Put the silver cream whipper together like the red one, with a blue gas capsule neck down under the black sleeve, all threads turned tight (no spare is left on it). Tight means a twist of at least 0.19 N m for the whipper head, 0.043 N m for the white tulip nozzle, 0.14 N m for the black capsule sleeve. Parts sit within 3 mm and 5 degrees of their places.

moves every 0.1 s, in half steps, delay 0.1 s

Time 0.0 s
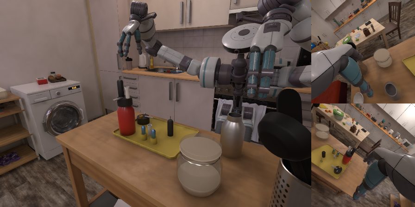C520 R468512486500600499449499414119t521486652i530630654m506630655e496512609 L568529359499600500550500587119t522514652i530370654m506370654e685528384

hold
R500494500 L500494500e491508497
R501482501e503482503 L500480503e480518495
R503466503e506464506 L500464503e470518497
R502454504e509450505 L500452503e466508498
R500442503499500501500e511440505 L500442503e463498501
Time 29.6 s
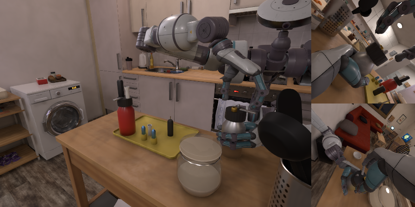C520 R569547382498600499571501430078t522509653i530607654m506607655e489498494 L559581383407508535535500594043t522478652i530411654m506418653e723624382

R496500502504414498500e500506436
R494500500504408498500
R494502500504400498500
R493502499504392498500
R493504499504386501500
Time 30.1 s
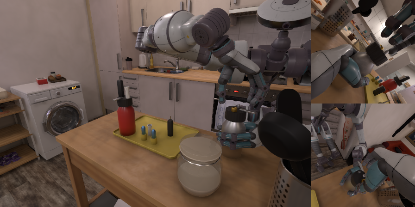C520 R568547382499600498600501506078t522509653i530607654m506607655e490499478 L559581383407508535535500594043t522478652i530411654m506418653e723625382

R493506496504386501500e532488382
R494516494506388503500e534494389
R494530494506392503500e535502396
R497544494504416501500
R498554496503448503500
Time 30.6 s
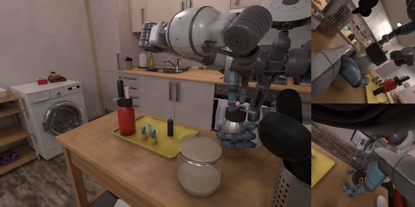C520 R566550382500600498556502583078t522509653i530607654m506607655e497497450 L559581383407508535535500594043t522478652i530411654m506418653e723625382

R497542500503476503500
R499518501501492501500
hold
hold
Rt500501500i500498500m500499499
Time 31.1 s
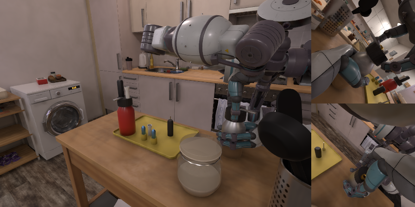C520 R566558381499600500534501594078t522509653i530607654m506607655e499499444 L559581383407508535535500594043t522478652i530411654m506418653e723624382

Rt500505500i500495500m500495499
Ri500494500m500495500
Rt500505500i500494500m500495500
Rt500504500i500495500m500495500
Rt500504500i500495500m500495500
Rt500499500i500495500m500495500
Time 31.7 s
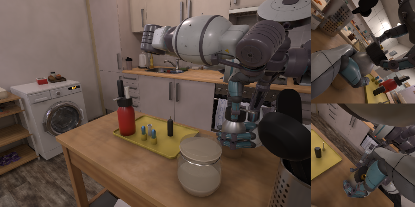C520 R566558381499600500535501594065t522514653i530599654m506600654e499499444 L559581383407508535535500594043t522478652i530411654m506418653e723624382

Ri500495500m500501500
Rt500502500i499500500m500499500
Rt500507500i500499500
Rt500511499i500495499m500496499
Rt500511499i500493499
Rt500511499i500492499m500495499
R500502500500514500500m500495499
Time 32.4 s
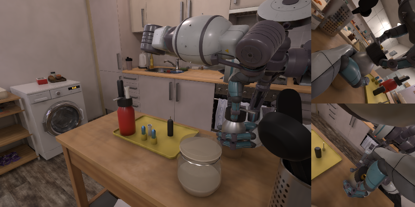C520 R566558381499600500535501594060t522516653i530595654m506598654e499499444 L559581383407508535535500594043t522478652i530411654m506418653e723624382

R500502500500532500500
R501502501497560500500
R504502504497586500500
R504502504497604500500e463518594
R506502503497610497500
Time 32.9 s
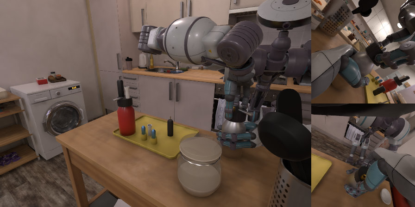C520 R566558382498600500575502566060t522516653i531595654m506598654e495499453 L559581383407508535535500594043t522478652i530411654m506418653e723624382

R507502501496612499500
R508502500496612499500
R507502498496604499500
R506502497496596499500e487518589 Lt497486498
R506502497494588500500
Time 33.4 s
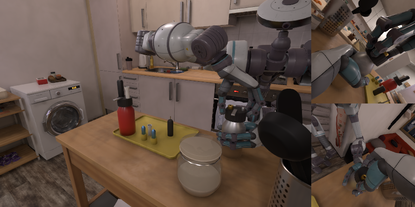C520 R568558382497600500597502474060t521515653i530594654m505597654e489502480 L559581383407508535535500594043t522478652i530411654m506418653e723624382

R504502496494580500500
R504502496494576500500
R504502496497574500500
R504502496497572500500e503490517
R503502494497570500500
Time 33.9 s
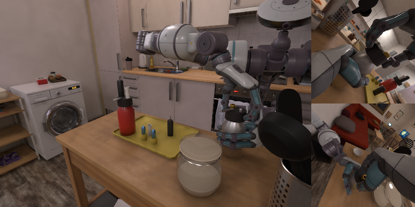C520 R569558381498600499556501417060t521515653i530594654m505597654e488502494 L559581383407508535535499594043t522478652i530411654m506418653e723624382

R501502496496570502500t502512499
R500502494497572503500
R501504493499576501500e514454456
R500504492499576501500e515458440
R498502493497564503500
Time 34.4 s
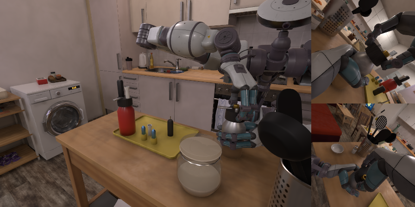C520 R569558380498600499493499400060t520515653i530594654m505597654e490494490 L559581383407508535535499594043t522478652i530411654m506418653e723624382

R498502496499546504500
R500502497500524503500t504512500i499494500
hold
hold
R500502500499498501500t502508500i500496500m500497500
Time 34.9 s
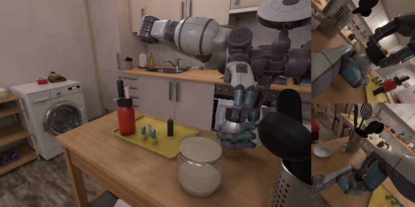C520 R569558379498600500465499406060t521516653i530594655m505597654e494487481 L559581383407508535535499594043t522478652i530411654m506418653e723625382

R500502500499496501500t500502500i500499500m500499500
R500504500500494500500t499499500i500500499m500500499
R500500500501494501500m500501500
R500476500501488501500t499499500i500501500
R501452499500478500500t499499499m500501500e492508531
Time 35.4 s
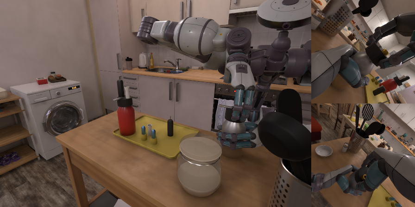C520 R569558379497600500469499405063t521514654i530596654m505599654e493487482 L559581383407508535535499594043t522478652i530411654m506418653e723625382

R500450503500454500500t500496500i500503501m500503500e484532549
R500462506501432499500t500494500i500509500m500507500e482546554
R499478504503424497500i500510500m501507500e481550549
R497490503503424497500e485546533
R497500503501424499500t501500500e489540517
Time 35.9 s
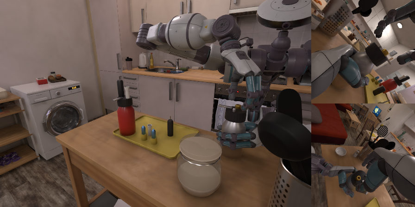C520 R570548381497600499519500402077t521509653i530605655m505606654e490495492 L559581383407508535535499594043t522478652i530411654m506418653e723624382

R497500503501424499500m500501500
R497500503503422497500
R497502503504422498500
R496504502504420498500e497510456
R496502502504416498500
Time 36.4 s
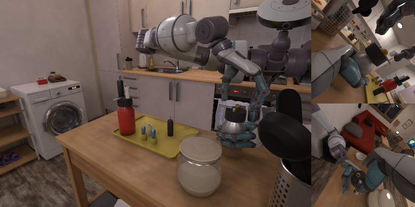C520 R569548382497600499578502438078t521509653i530607655m506607654e488501492 L559581383407508535535499594043t521478652i530411654m506418653e723625382

R493502502504410498500
R493508502504406498500
R493522499506402500500e512498406
R493538499504412501500e513508408 Lt499487499
R496554499504442501500e510512435
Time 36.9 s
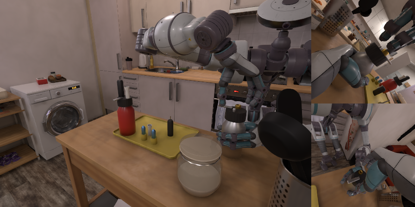C520 R568550382498600498599502516078t521509653i530607655m506607654e490501474 L559581383407508535535499594043t522478652i530411654m506418653e723625382

R497554500504472501500
R499532501
hold
R500502500
hold
hold
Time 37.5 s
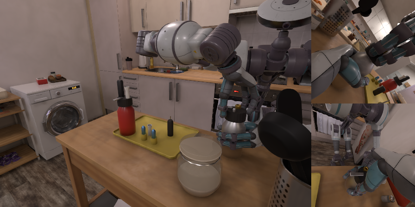C520 R567558382498600500594502534078t521509653i530607655m506607654e491503465 L559581383407508535535499594043t522478652i530411654m506418653e723624382

hold
R499502499
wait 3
Rt500502500i500498500m500497500
Rt500505500i500496500m500495500
Ri500496500m500495500
Rt500504500i500496500m500495500
Rt500504500i500495500m500495500
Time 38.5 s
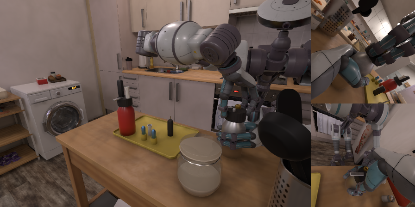C520 R567559382498600500594502534069t522513653i530603655m506602654e491503465 L559581383407508535535500594043t522478652i530411654m506418653e723624382

Rm500495500
R499500499t500499500i500495500m500495500
Ri500495500m500499500
Ri500495500
Ri500494500m500501500
Rt500504500i500497500m500498500
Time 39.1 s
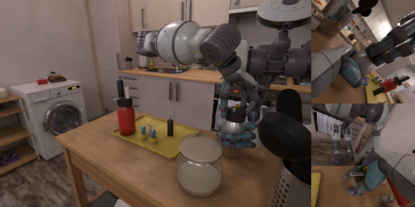C520 R567559382498600500594502534063t522513653i530595655m506598655e491503465 L559581383407508535535499594043t522478652i530411654m506418653e723624382

Rt500510499i500495499m500496499
Rt500515499i500491498m500495499
Rm500495499
R499502499500506500500t501515499i500489498m500493499
R500502500500520500500
R501502499499542499500
R503502500497570500500
R504502498497590500500
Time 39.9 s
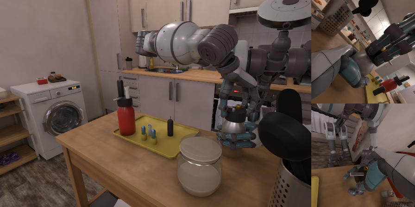C520 R567559382498600500598502520059t522515653i531594654m506596654e490503469 L559581383407508535535499594043t522478652i530411654m506418653e723624382

R506502497499594499500e487514587
R504502496497592497500
R504502496497586497500
R503502497496580499500
R503502497497576500500e500500538
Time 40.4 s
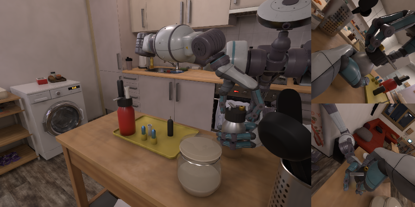C520 R569559382498600501582502443059t521515653i530593654m506596654e488505489 L559581383407508535535500594043t522478652i530411654m506418653e723625382

R504502496497574500500
R503502494497574500500
R501502496497574500500
R500502494497574500500e507474481
R500502494497576500500
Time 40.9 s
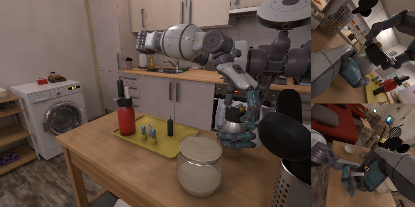C520 R569559381499600501528501404059t521515653i530593654m506596654e489501493 L559581383407508535535500594043t522478652i530411654m506418653e723625382

R498502493497580500500e516454446
R498502493499586501500e522446424
R498502493499590501500
R496502493497596503500e548422391
R496502493497602503500t504515499i499490499e558420381
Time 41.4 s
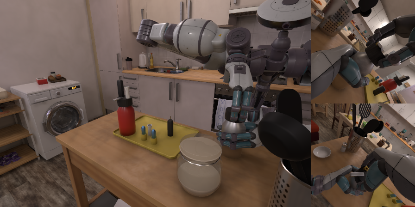C520 R569559379501600500456500410059t520515653i530593654m505596655e493489479 L559581383407508535535500594043t522478652i530411654m506418653e723625382

R494502494499604504500e565428379
R494502494500602503500e568438388
R496502496500584503500e556456412
R496502499502560504500
R496502502502534504500
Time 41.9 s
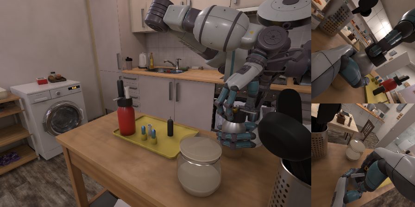C520 R568559378501600498403500476059t520515653i530592655m506597655e507473453 L559581383407507536536500593044t522479652i530412654m506418653e723624382

hold
Ri499494499
hold
Rt504513499
Rt502506500i500497500m500497500
Rt500499500i501500500m500501500
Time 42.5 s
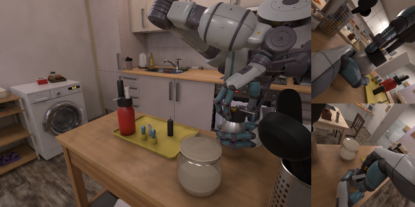C520 R567559378499600498401499490058t521516653i530591655m506597655e510471449 L559581383407508536536500593044t522479652i530412654m506418653e724624382

R499502501501500501500i500501500
Rt500499500
R501502501500498500500i499501500m500501500
R501500501500496500500t499498500i499502500m500502500
R499490501t500495500i500507500m500506500
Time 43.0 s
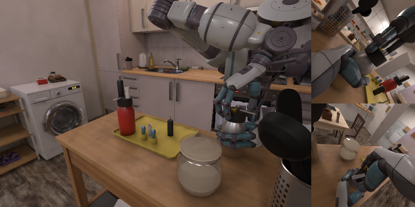C520 R567559378499600498401499488062t521514653i530594655m506599655e510471449 L559581383407508535535500594044t522479652i530412654m506418653e723624382

R497476500t500494500i499513500m500508500
R493462502500512500500t500497500i500512500m500505500e502490513
R483452506501528499500t501500500i500506500m500501500e505486513
R451454520501548499500t501502500i500500499
R416464536503566500500e504462556
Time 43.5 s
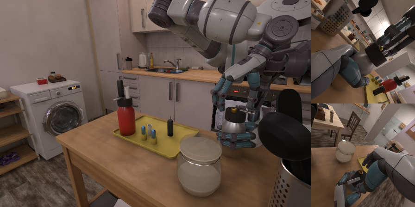C520 R566552379499600498400499497077t521509653i530607655m506606655e510469452 L559581383407508535535499594044t522479652i530412654m506418653e723625382

R390476550503568500500t500501500i500499500e508452579
R380484554501562501500e505454590
R377494557501552501500e504464592
R376502556501544501500e508468587
R376506556501536501500e499484582
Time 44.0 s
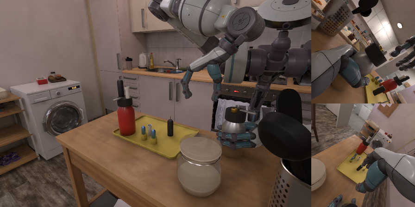C520 R536546393500600499415501552074t522510653i530605655m506605655e510460472 L559581383407508535535500594044t522479652i530412654m506418653e723625382

R376512556501532501500e499490574
R376524556501528501500e502492565
R378532556500522503500e502498557
R384544553500518503500
R390560550500516503500e487518534
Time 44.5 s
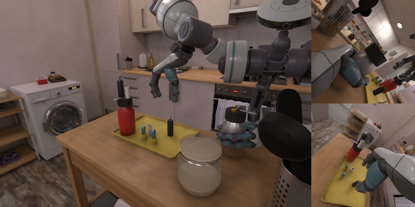C520 R504551408501600499431501572074t522510653i530605655m506605655e510458492 L559581383407508535535499594044t522479652i530412654m506418653e723625382

R412580541501512501500e492510509
R440588526502506504500
R469578515502502504500
R486558506
R496532502
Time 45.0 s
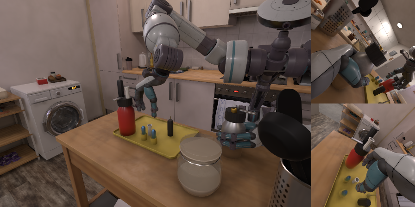C520 R488569415501600500437501577074t522510653i530605655m506605655e505464495 L559581383407508535535499594044t522479652i530412654m506418653e723625382

hold
R501502499500500500500
hold
Rm500499500
R500506500t500503500i500496500m500496500
R501512501t500507500i500493500m500492500
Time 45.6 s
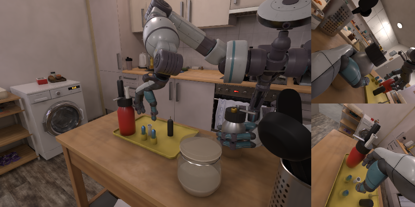C520 R487573415500600500437500577074t522510653i530605655m506605655e504465494 L559581383407508535535500594044t522479652i530412654m506418653e723625382

R503518500t500510500i500490500m500490500
R504520498t500511500i500489500m500489500
R504526498t500510500i500489500
R503530500t500509500i500495500m500494500
R503534500t500503500i500496500m500496500
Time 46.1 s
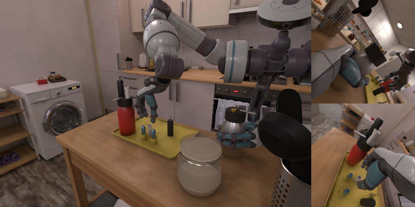C520 R488577415500600500437500577048t522523654i530591655m506592655e503467492 L559581383407508535535500594044t522479652i530412654m506418653e723625382

R503536500t500503500
R500536500t500502499i500496499m500498499
R500534500t499500500i500499500
R500532500t500501500
R500528500500502500500
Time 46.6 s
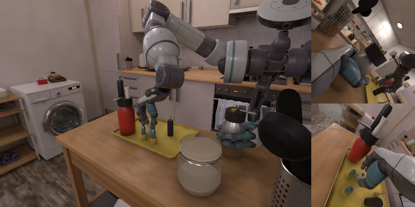C520 R489586416500600500437500577038t522528653i530586654m506587654e501470488 L559581383407508535535500594044t522479652i530412654m506418653e723625382

R499518499t500501500
R499508499500500500500
hold
hold
Rt500501500i500499500
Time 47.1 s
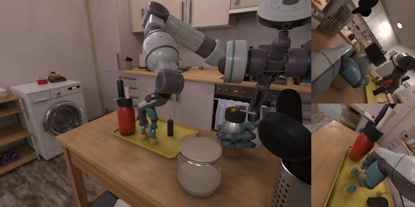C520 R489590416500600500437500578038t521529653i530587655m506587654e500472486 L559581383407508535535500594044t522479652i530412654m506418653e723625382

Rt500504500i500495500m500497501
Rt500505500i500494500m500496501
Rt500505500i500494500m500495500
Rt500505500i500494500m500494500
Rt500504500i500494500m500494500
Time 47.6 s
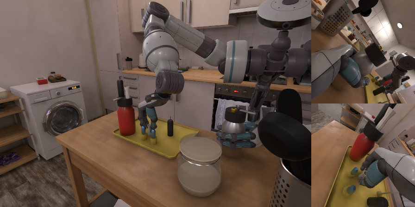C520 R489590416500600500437500578027t522534653i530580655m506582655e500472486 L559581383407508535535500594044t522479652i530412654m506418653e723625382

Rt500504500i500494500m500495500
Rt500504500i500494500m500494500
Rt500505500i500494500m500494500
Rt499505500i500494500m500494500
Rt499505500i500494500m500494500
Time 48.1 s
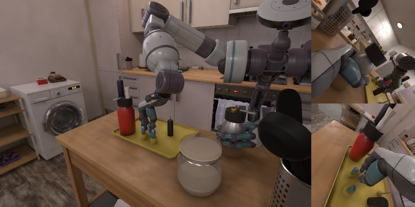C520 R489590416500600500437500578011t522540653i530571655m506573655e500472486 L559581383407508535535500594044t522479652i530412654m506418653e723625382

Rt500505500i500494500m500494500
Rt500503499i500497499m500499499
Rt501508498i500496498m500498498
Rt501512496i500494497m500497497
R500492500t501509497i500496498
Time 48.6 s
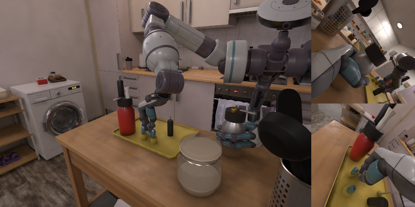C520 R489590416500600500437500578005t522543653i530566655m506571655e500472486 L559581383407508535535500594044t522479652i530412654m506418653e723625382

R500478500i499495498m500495498
R501454499500498500500t500507498m500494498
R504432496
R515408493500490500500i500496499
R529390486500480500500
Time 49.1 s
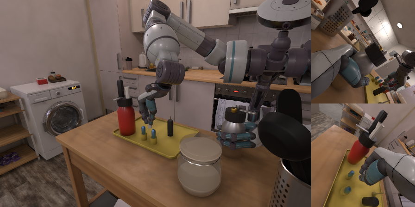C520 R489581415500600500436500577003t522544653i530565654m505570655e503468490 L559581383407508535535500594044t522479652i530412654m506418653e723625382

R550386479500466500500 Lt497486498
R567394473501452499500t500509497i500495498
R583412468503434500500t500511497
R590430464501420499500i499494498m501494498
R591446465499410499500t500511497
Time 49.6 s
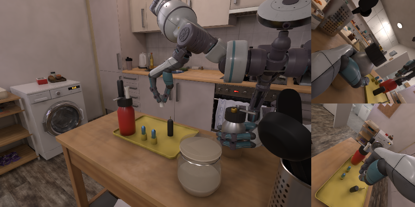C520 R506552409500600501409499542002t522545653i530564654m505570655e511456500 L559581383407507535535499594043t522478652i530412654m506418653e723625382

R585460465499406499500i499495498m501493497
R580472468500406497500i500496498
R573480470498406496500
R566484471498404496500
R560488474498404496500
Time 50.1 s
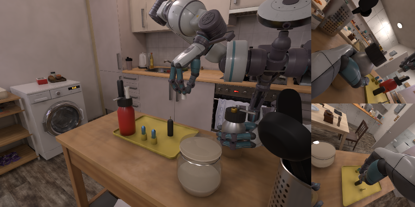C520 R528542401499600501408499460002t522545653i530564654m506570655e510461514 L559581383407507535535499594043t522478652i530412654m506418653e723625382

R556492476498404496500
R553494476498404496500
R550496476498404496500
R548496479498406496500
R543496480500408494500
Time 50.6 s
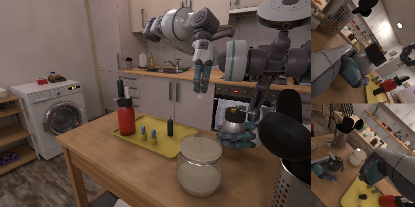C520 R542540395498600501472500404002t522545653i530564654m506570655e499484523 L559581383407508535535499594043t522478652i530412654m506418653e723624382

R539498482500410494500
R533500482500414494500
R531500482500416494500
R529500484500416494500
R529502484500416494500
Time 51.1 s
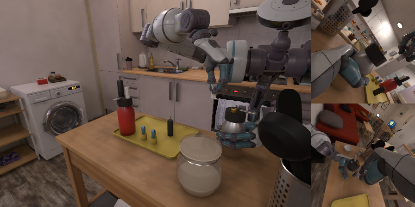C520 R552539391498600500549501413001t522545653i530564654m506570655e494492517 L559581383407508535535499594043t522478652i530412654m506418653e723625382

R528502485501414496500
R528502485503410497500
R528502485503408497500t499510497i500497499m501492496
R525504485503406497500
R524504487503406497500
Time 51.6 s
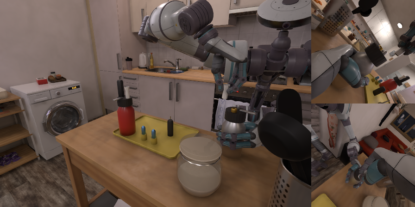C520 R560539388498600499597501476002t522545653i530564654m506570655e494485497 L559581383407508535535499594043t522478652i530412654m506418653e723625382

R524504487504404496500
R522504488503404497500
R521506490504406498500
R518506490503406500500
R515506490503404500500
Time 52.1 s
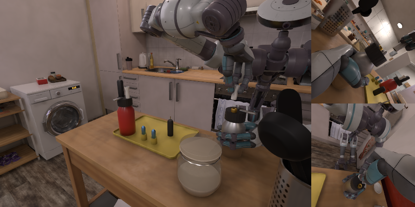C520 R566539386500600499581500558002t522545653i530564654m506570655e499478469 L559581383407508535535499594043t522478652i530412654m506418653e723625382

R514508491503406500500
R513508493501408501500
R510508495501414501500
R506508497501428501500
R501508496501444501500
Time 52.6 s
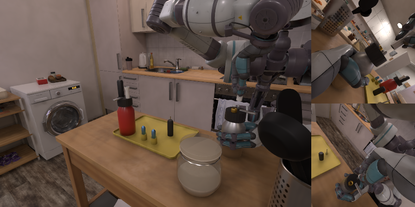C520 R570540384501600499513500599002t522545653i530564654m506570655e508475447 L559581383407507535535499594043t522478652i530412654m506418653e723625382

R500510497501464501500
R499512499501480501500
hold
R499504499500498500500
hold
